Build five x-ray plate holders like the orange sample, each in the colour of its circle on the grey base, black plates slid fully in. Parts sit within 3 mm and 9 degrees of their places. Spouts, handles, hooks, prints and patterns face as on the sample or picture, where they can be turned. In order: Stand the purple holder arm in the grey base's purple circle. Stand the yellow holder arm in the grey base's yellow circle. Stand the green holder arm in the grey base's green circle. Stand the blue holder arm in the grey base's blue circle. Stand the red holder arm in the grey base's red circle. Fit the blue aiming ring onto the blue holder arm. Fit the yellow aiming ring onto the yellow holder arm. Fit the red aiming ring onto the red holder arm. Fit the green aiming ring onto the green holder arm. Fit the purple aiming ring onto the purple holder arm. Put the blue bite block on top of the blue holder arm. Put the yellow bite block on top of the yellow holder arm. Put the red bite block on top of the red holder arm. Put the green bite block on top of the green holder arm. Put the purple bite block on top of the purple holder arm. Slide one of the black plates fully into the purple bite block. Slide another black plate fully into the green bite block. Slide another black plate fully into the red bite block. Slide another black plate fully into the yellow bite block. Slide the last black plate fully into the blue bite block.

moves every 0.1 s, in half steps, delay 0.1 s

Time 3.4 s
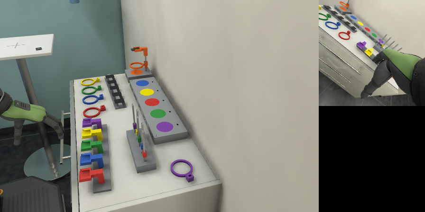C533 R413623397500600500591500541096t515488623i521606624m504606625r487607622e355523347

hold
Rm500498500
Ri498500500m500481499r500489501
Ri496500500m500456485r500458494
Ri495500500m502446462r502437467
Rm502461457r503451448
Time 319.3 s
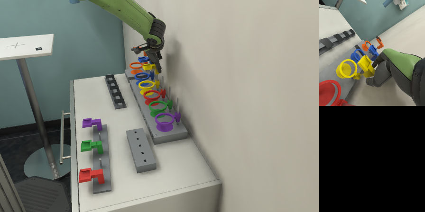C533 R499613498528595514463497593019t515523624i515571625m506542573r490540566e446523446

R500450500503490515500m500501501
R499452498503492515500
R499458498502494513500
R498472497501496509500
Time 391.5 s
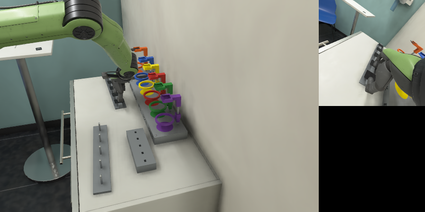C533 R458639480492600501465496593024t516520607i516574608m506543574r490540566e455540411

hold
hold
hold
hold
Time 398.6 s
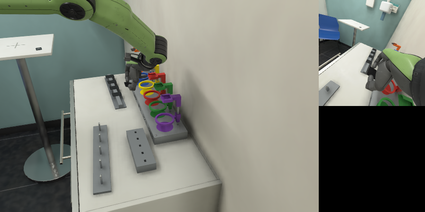C533 R475613455470595500468490594015t517525607i517567608m507545563r489543556e456525400

R549486420
R549488420496502498500
R547488421497502495500
R545494435497504492500
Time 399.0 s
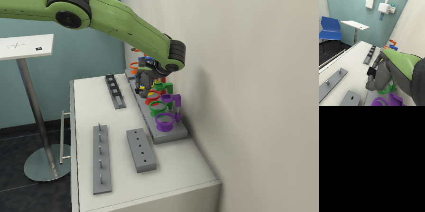C533 R486610437469595499469491595015t517525607i517567608m507545563r489543556e456528395

R542498456496504488500
R534502479495504486500
R525504497496504488500
R513502505
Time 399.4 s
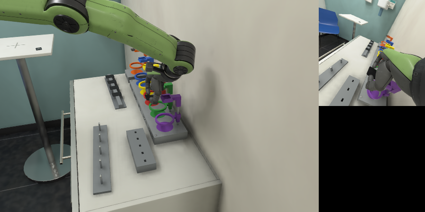C533 R494610429477597498472496596015t517525607i517567608m507545563r489543556e455530393

R505500504500500497500
hold
hold
hold
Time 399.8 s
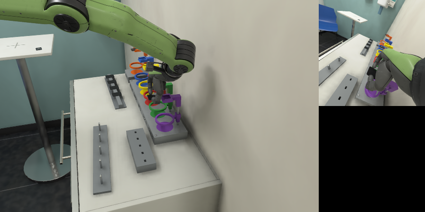C533 R496610430479598498472496596015t517525607i517567608m507545563r489543556e455530393

R504504502498498497500
R508506504495498493500
R509504506497498492500
R508504504498500494500
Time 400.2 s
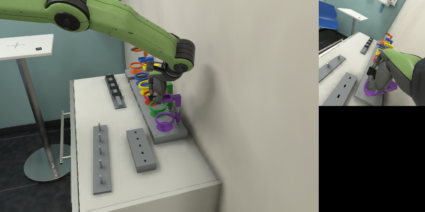C533 R497611430482598496472499596015t517525607i517567608m507545563r489543556e455530394

R506506501498502497500
R506510501498504497500
R506506501499504496500
R508502501499502496500
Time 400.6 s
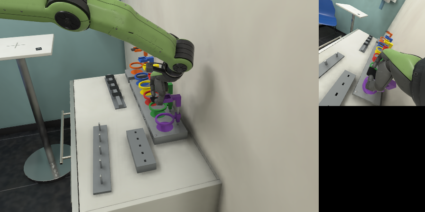C533 R498612430486599495473501596015t517525607i517567608m507545563r489543556e455529395

R508500501501500494500
R507498503
R507496503500500497500
R507496503500500497500
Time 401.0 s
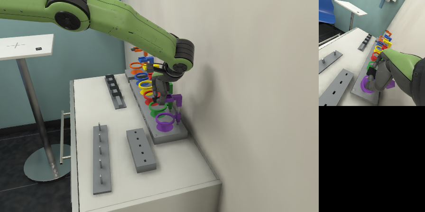C533 R500612431489599495474502596015t517525607i517567608m507545563r489543556e455529395

R507496503502500496500
R509496503502500496500
R511498502501500494500
R512500504501500494500
